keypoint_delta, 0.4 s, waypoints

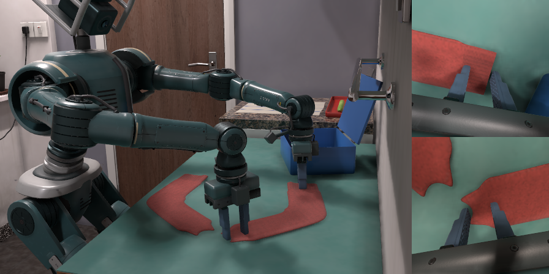R 48 455 927, 5 100 1, 90 -5 44, 34. L 249 455 1210, 3 100 -6, 13 6 99, 34. Base. Camera 469, -1 25 97, 100 4 0

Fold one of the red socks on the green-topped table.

R500506500509499504491501496 L500504498499499490501501510 B499500500
